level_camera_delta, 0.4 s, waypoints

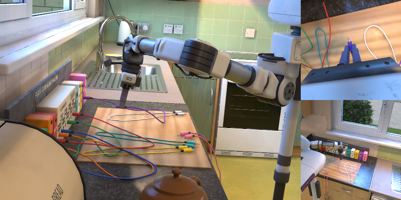R -78 372 1537, -18 98 -1, -6 0 100, 10. Base. Camera 456, 1 22 98, 100 -7 0

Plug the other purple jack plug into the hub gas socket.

R425502414500506500490 B500500500
